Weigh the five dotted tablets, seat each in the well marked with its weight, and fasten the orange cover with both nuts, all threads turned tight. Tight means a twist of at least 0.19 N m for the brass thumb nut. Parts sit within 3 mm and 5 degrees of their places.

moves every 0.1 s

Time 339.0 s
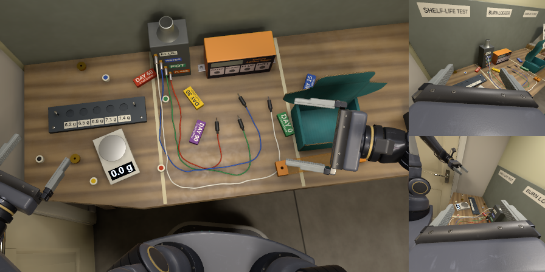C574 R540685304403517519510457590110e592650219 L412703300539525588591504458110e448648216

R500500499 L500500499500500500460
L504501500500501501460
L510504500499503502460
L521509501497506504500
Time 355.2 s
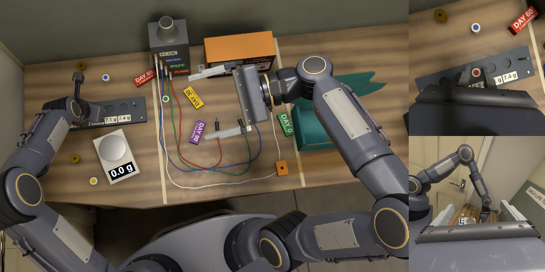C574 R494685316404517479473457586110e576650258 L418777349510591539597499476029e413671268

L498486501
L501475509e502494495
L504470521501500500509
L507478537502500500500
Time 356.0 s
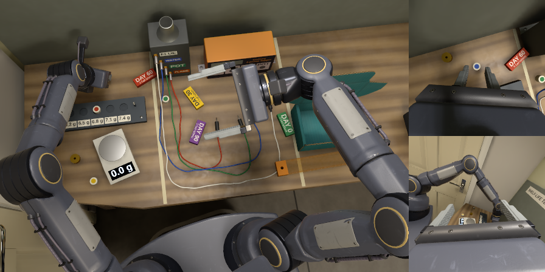C574 R494685316404517479473457587110e576650258 L421771373511590542597499476038e418679280

L503517513502500500500
L501510504
L500505501
hold
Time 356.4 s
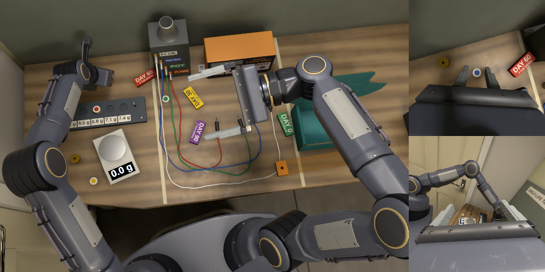C574 R494685316404517479473457586110e576650258 L422777377511589543597499476038e418684284

hold
hold
L500502498
L501505498
L501507498
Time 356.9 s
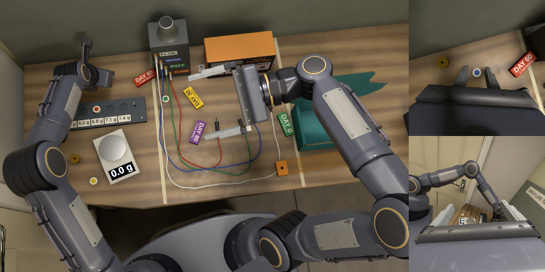C574 R494685316404517479473457586110e576650258 L422778376511589543597499476038e418685284

L500507499
L500504499
hold
hold
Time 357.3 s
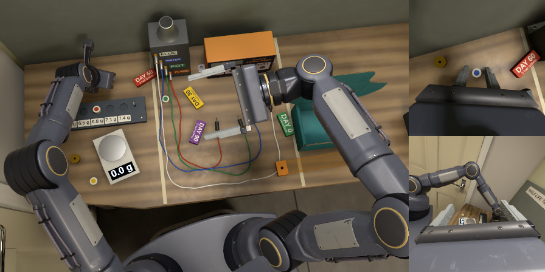C574 R494685316404517479473457586110e576650258 L422780376511589543597500476038e418686284

L500499499500500500480
hold
hold
hold
hold
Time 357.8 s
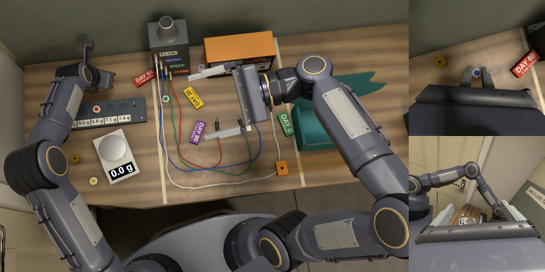C574 R494685316404517479473457586110e576650258 L422780376511589543597499476021e418686285

hold
L500498499
L500492499
L500484498
L500471495e498486489
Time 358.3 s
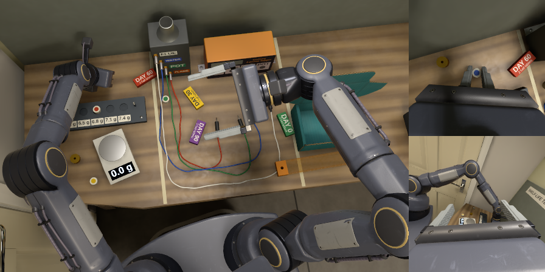C574 R494685316404517479473457586110e576650258 L422776376511589543597500476021e419684284

L502461490
L504462475500501500500
L507470460500502500500
L507481449500502500500
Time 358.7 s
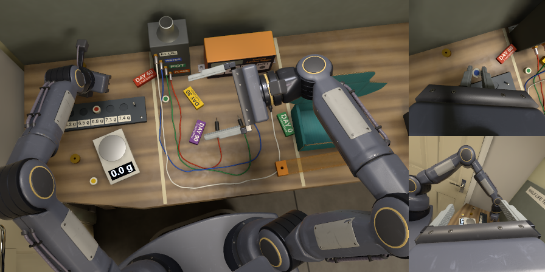C574 R494685315404517479473457586110e576650258 L424762364512589544597500474021e418672272

L508491446500502500500
L509497444500502500500
L510499444499502500500
L510502444499503500500e496483464
